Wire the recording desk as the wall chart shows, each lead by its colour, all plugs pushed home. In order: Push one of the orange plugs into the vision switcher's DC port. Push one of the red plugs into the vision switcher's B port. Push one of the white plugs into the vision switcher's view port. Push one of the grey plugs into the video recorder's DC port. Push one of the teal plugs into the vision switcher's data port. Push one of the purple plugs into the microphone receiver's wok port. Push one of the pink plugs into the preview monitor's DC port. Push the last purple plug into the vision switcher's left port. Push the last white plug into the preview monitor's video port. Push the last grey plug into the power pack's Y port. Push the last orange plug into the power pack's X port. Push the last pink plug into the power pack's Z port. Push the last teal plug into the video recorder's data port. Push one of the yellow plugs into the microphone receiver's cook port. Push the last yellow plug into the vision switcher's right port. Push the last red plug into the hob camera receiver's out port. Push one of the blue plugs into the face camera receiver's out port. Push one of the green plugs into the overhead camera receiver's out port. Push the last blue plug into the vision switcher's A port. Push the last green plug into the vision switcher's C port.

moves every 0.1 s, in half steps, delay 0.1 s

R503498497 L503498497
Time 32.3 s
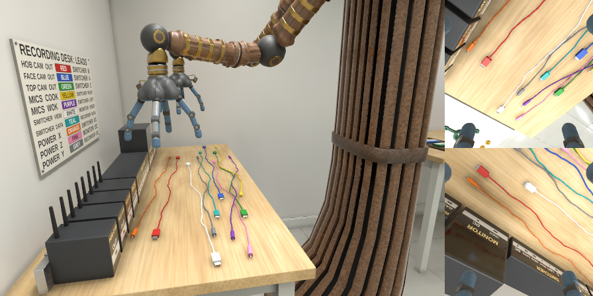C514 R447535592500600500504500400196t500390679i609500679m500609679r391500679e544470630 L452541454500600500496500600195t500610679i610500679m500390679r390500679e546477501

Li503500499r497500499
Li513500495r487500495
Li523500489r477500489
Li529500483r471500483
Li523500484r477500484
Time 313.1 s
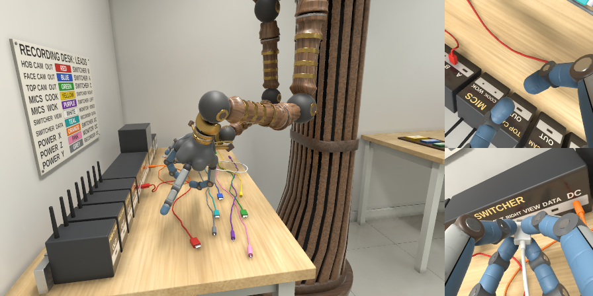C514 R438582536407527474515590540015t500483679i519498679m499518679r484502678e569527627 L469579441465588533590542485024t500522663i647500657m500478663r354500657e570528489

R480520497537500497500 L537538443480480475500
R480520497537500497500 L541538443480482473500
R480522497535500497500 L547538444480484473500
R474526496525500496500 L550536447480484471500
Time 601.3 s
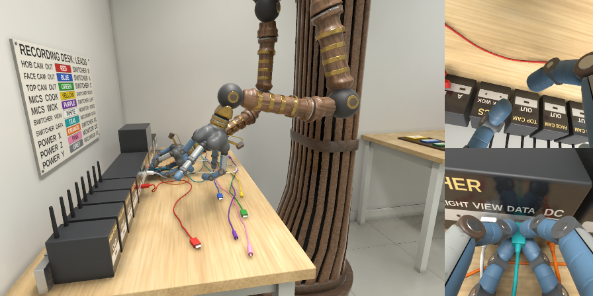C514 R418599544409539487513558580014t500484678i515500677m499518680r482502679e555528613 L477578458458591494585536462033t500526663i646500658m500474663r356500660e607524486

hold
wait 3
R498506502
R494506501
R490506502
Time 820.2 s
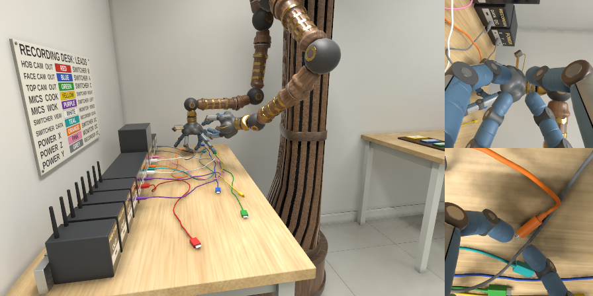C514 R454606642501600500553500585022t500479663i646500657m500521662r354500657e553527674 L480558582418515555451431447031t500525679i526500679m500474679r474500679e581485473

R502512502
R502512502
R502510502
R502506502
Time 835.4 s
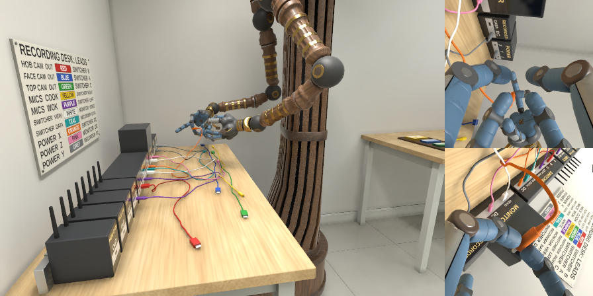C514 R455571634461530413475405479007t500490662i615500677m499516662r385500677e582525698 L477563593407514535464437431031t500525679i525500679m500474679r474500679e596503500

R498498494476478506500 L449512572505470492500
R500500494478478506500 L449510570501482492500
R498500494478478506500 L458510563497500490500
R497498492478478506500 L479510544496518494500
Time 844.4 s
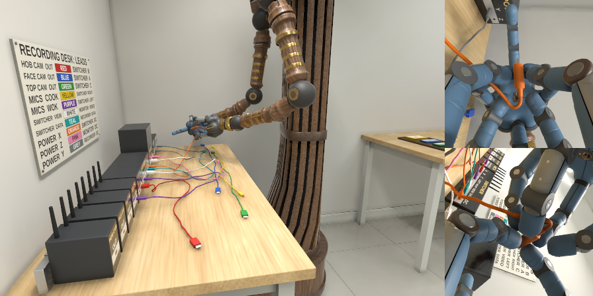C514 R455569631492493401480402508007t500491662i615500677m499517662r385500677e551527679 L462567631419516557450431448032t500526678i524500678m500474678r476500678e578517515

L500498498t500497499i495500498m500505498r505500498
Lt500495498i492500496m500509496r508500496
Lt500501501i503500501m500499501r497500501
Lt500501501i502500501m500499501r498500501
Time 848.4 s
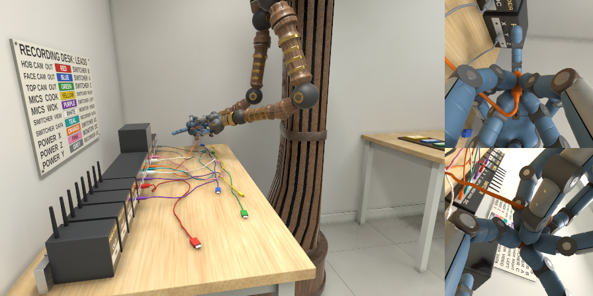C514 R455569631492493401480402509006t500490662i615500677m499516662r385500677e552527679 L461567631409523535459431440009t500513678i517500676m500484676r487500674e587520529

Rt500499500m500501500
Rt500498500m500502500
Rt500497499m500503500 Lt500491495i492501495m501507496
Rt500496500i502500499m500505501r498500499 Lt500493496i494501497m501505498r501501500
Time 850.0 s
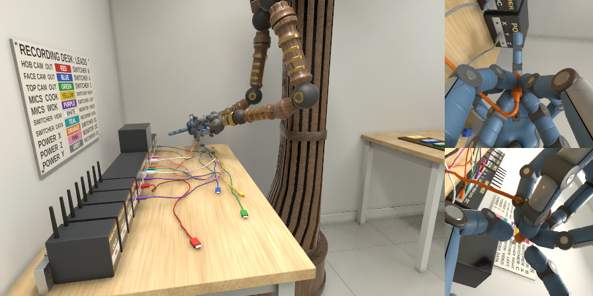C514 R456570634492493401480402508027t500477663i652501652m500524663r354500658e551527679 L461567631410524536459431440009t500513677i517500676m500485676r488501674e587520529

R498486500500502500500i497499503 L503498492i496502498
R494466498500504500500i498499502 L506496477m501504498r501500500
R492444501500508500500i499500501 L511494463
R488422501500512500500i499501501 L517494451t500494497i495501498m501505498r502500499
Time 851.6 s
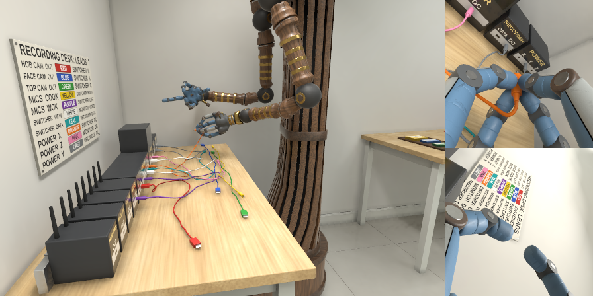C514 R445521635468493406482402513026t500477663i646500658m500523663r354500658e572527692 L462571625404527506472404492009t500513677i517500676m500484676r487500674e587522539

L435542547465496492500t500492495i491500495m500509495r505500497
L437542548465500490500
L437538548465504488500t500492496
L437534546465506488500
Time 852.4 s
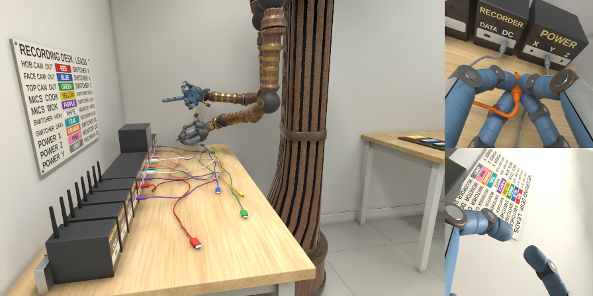C514 R445521635468493406482402513026t500477663i646500658m500523663r354500658e572527692 L434586643407536492464416540008t500512678i517500676m499485676r488500674e555528563

R502498498 L428514527467510488500
L427512523467508488500
L433516515473508490500
L442522506483506493500
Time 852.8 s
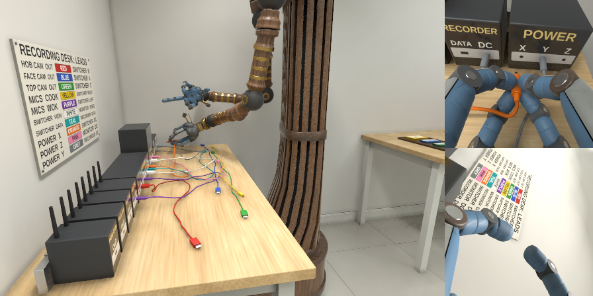C514 R445521635468493406482402513026t500477663i646500658m500523663r354500658e572527692 L418590649409541488461432562008t500512678i517500676m499485676r488501674e538525575

L458524497
L472520496
L486514495
hold
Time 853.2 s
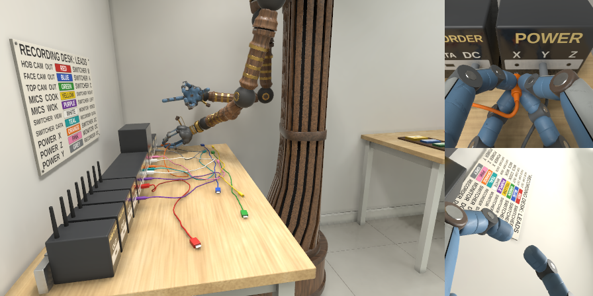C514 R445521635468493406482402513026t500477663i646500658m500523663r354500658e572527692 L409596649410542487461436566008t500512678i517500676m499485676r488501674e528522581

L502498498500500498500t500494496i494500497m501507497r503499499
Lt500495497i496500498m501505498r501499500
L502498498
hold
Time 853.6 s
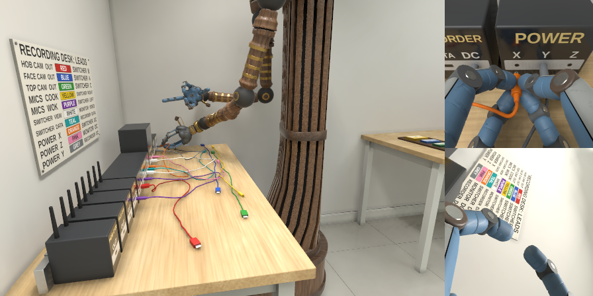C514 R445521635468493406483402513026t500477663i646500658m500523663r354500658e572527692 L409596649410542487460436566009t500512678i517499676m499484676r487500674e528522582

hold
R502498496 L502498496
hold
R504498496
hold
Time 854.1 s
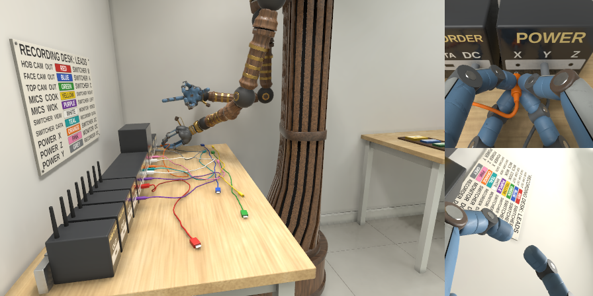C514 R445521635468493406483402513026t500477663i646500658m500523663r354500658e572527692 L409596649410543487460436566009t500512678i517499676m499484676r487500674e528522581

hold
L494500498500500504500
L488504497500502506500
L486506497500502506500
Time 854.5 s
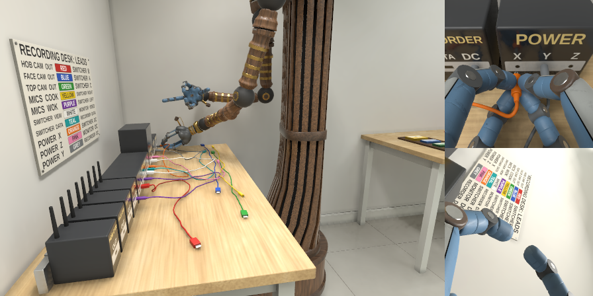C514 R445521635468493406483402513026t500477663i646500658m500523663r354500658e572527692 L408596649410541487462436566009t500512678i517499676m499484676r487500674e527522582

L486504497500502504500
L490500499
hold
hold
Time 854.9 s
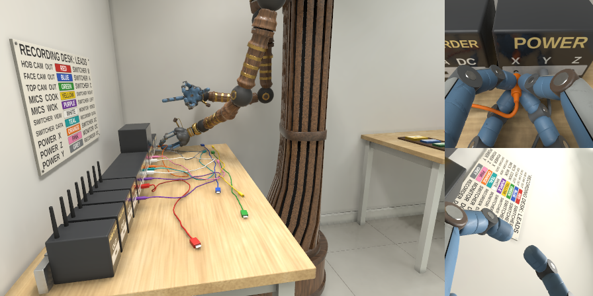C514 R445521635468493406482402513026t500477663i646500658m500523663r354500658e572527692 L405597649409539488464435567009t500512678i517499676m499484676r487500674e525521583

hold
L502500496500500502500
L500502496
L496506496
L494506498
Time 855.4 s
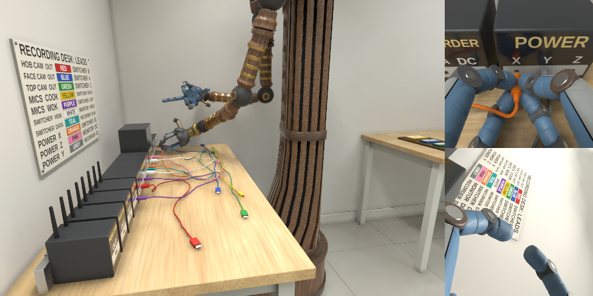C514 R445521635468493406482402513026t500477663i646500658m500523663r354500658e572527692 L405597649408538489464435567009t500512678i517499676m499484676r487500674e525521583

L496504498
L498500498502500498500
L498500496502500496500
L498500496502498494500
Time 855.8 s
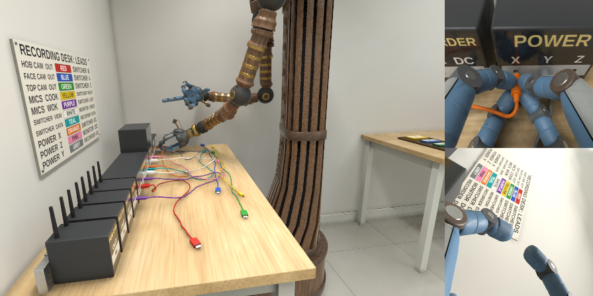C514 R445521635468493406482402513026t500477663i646500658m500523663r354500658e572527692 L404599649409539489464435566009t500512678i517499676m499484676r487500674e523520584

L498500498501498492500
L500500498501500492500
L500500498t500494497i494501497m501507497r503500499
Lt500493496i492501496m501508495r504500497
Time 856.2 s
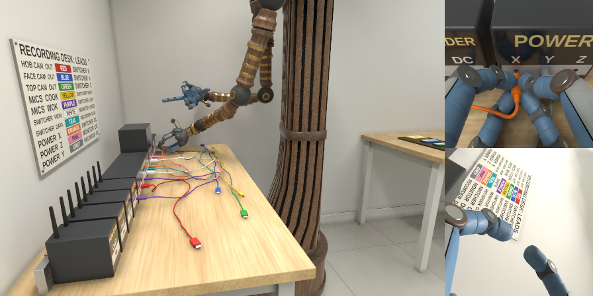C514 R445521635468493406483402513026t500477663i646500658m500523663r354500658e572527692 L403599649411544489460436566009t500512678i517499676m499484676r487500675e523520584

Lt500492496i491501496m501510495r506500497
hold
L500498498t500493497i493500497m501507497r503500499
Lt500492496i492500496m501509496r505500498
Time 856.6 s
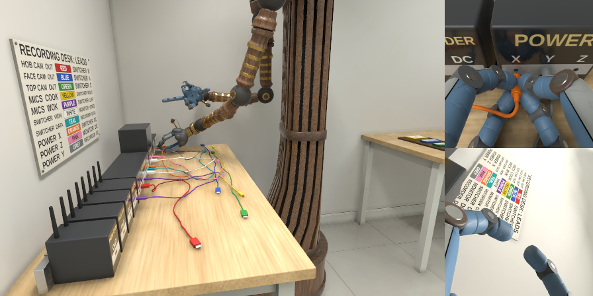C514 R445521635468493406482402513026t500477663i646500658m500523663r354500658e572527692 L403599649411545489460436566008t500512678i517500676m499485676r488500674e523520584

L502498498t500491495i491500495m501510495r506500497
L504496498i490501495
L506494498500500502500t500492495i491501495
L506494498498500506500t500494497i494501497m501506497r502500499
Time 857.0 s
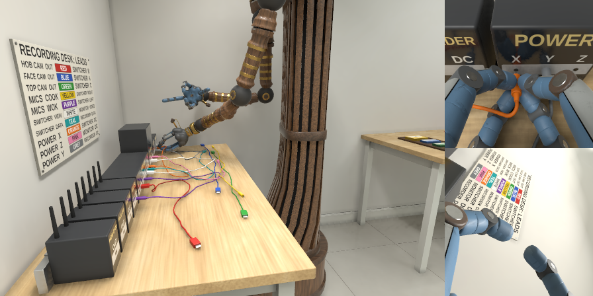C514 R445521635468493406482402513026t500477663i646500658m500523663r354500658e572527692 L404599649411545489460436566008t500512678i517499676m499485676r488500675e524520583

L504494498499500510500
L504494498499500512500
L504494498499500512500
hold
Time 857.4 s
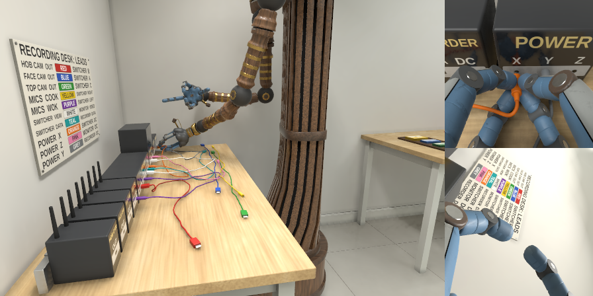C514 R445521635468493406482402513026t500477663i646500658m500523663r354500658e572527692 L404598648409539489464434566008t500512678i517500676m499485676r488500675e524520584

hold
L500498500498502500500
L498498500
L496500500
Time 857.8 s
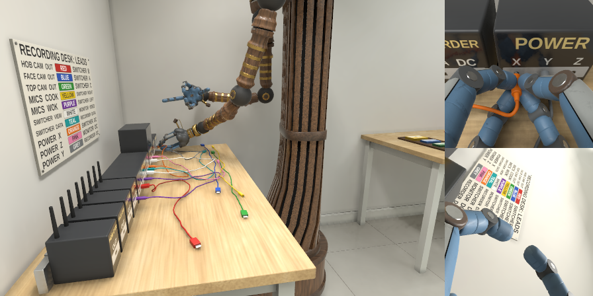C514 R445521635468493406482402513026t500477663i646500658m500523663r354500658e572527692 L404598649407536489466434567008t500512678i517500676m499485676r488500675e524520584

L496504498500500498500
L496504496
L496500496502500498500
L496500496502500494500t500493496i493500496m501508496r504499498
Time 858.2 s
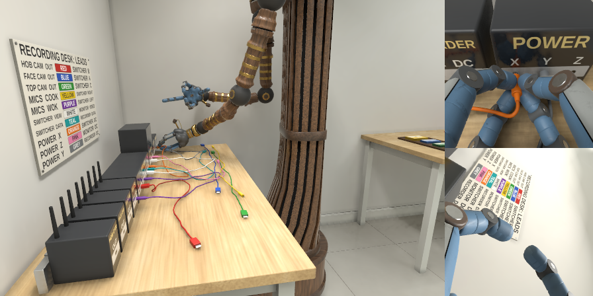C514 R445521635468493406483402513026t500477663i646500658m500523663r354500658e572527692 L403599649408537489466435567008t500512678i517500676m499485676r488500675e523520584

L496502496501500492500t500492495i491500495m501509495r506500497
L496502496501500492500t500491494i490500495m501511494r507500496
L496502496501500492500t500491495
hold
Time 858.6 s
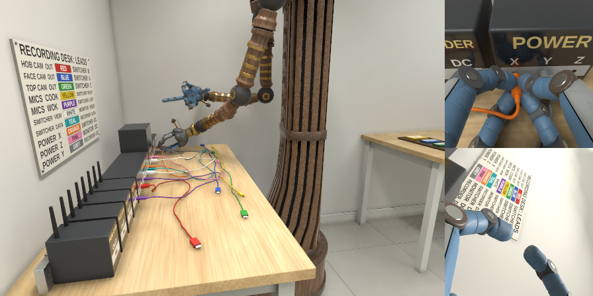C514 R446521635468493406483402513026t500477663i646500658m500523663r354500658e572527692 L403599649410542490463436567008t500512678i516499676m499484676r488500675e523520584

hold
L494504494t500489494i488500494m501514493r509500495
L489504493t500486491i483500490m501518489r514500491
L485504493t500486491m501519488
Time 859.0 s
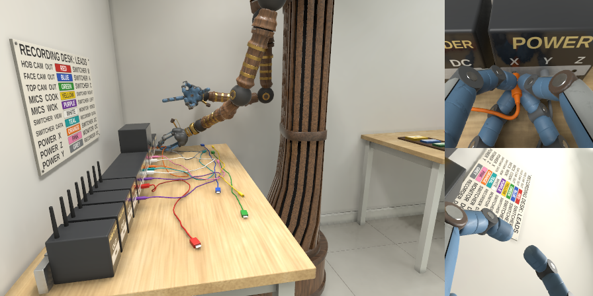C514 R446521635468493406483402513026t500477663i646500658m500523663r354500658e572527692 L403599649410543490462436567008t500511678i516499676m499484677r487500675e523520583

L483504493500498498500i483501490r515500490
L483504491r515500491
L481504491
L481504491
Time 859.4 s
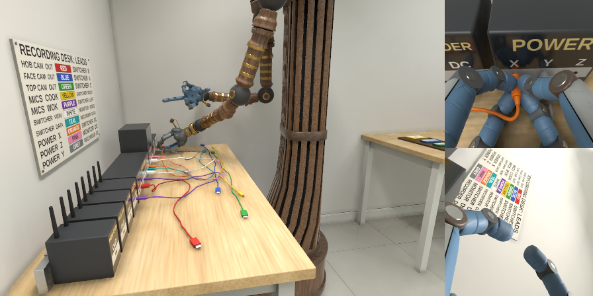C514 R446521635468493406483402513026t500477663i646500658m500523663r354500658e572527692 L402599649411544490461436567007t500511677i515499675m498484676r488500675e522519584

L485504493
hold
hold
L496500496t500489494i487501493m502516491r511501493
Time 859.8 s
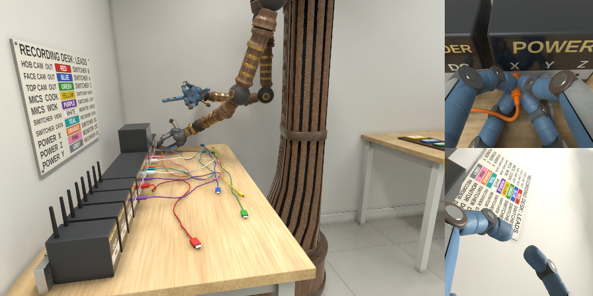C514 R446521635468493406483402513026t500477663i646500658m500523663r354500658e572527692 L401599648411544490461436567007t500511677i515499675m498484677r488499675e521519584

R500500498 L504498500t500491495i490501495m502513493r508501495
L504498500t500492496i492501496m502511494r506501496
Lt500493496i492501497m501510495r506500497
Lt500497498i496501499m501506497r502500499
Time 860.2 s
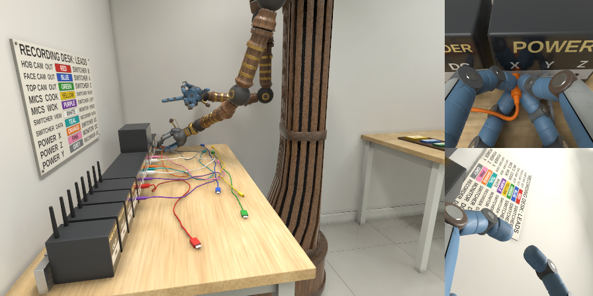C514 R445521635468493406482402513026t500477663i646500658m500523663r354500658e572527692 L401599649411544489461436566008t500511678i516499675m499484677r487500675e522520584

Lt500506500i502501501m501499500r495500502
L500500498t500511501i506501503m501494501r490500503
Lt500511501i507501503m502493501r490500503
Li507501502m502494501r490500503
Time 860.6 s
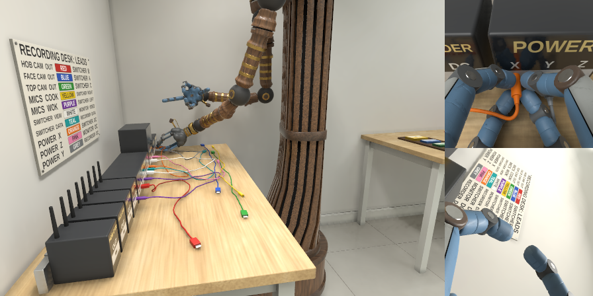C514 R445521635468493406483402513026t500477663i646500658m500523663r354500658e572527692 L401599649411544489461436566019t500519678i520500678m499480678r483500677e522520584

Li503500501m501497501r492500503
L506496500r493500502
L512496499i499500500r494499502
L518496501m500501500
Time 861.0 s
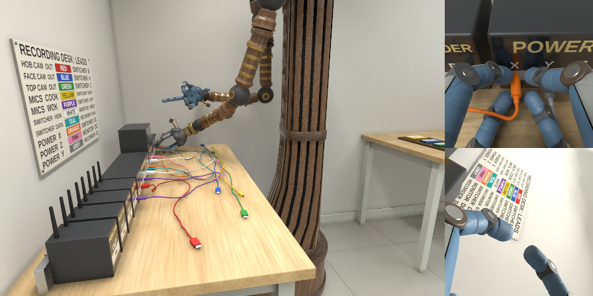C514 R445521635468493406482402513026t500477663i646500658m500523663r354500658e572527692 L402599649411544489460437566028t500524679i524500679m500476679r475500679e523520584

L524494502
L532494504r498500501
L538496503r499500501
L540494503r500500501
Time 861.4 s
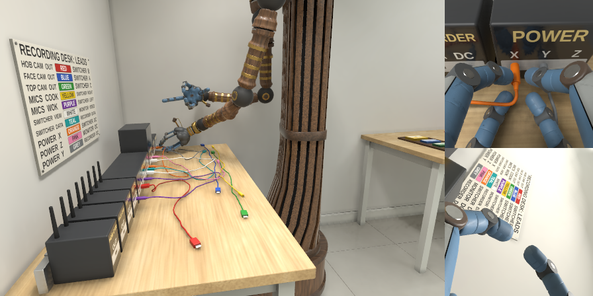C514 R445521635468493406482402513026t500477663i646500658m500523663r354500658e572527692 L408598650411544489460437566028t500524679i523500679m500476679r473500680e527522582

L540494503m499501500r501500500
L526496500r502500499
Lr502500499
Lr502500499
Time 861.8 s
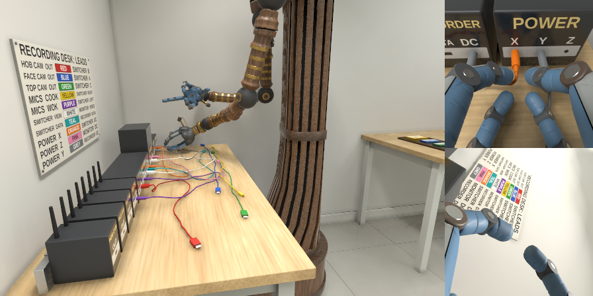C514 R445521635468493406483402513026t500477663i646500658m500523663r354500658e572527692 L414598650411544489461437566027t500524679i523500679m500477679r475500680e531523580

Lr502500499
hold
hold
hold
L517490487t500502500i502500500m500498500r498500500
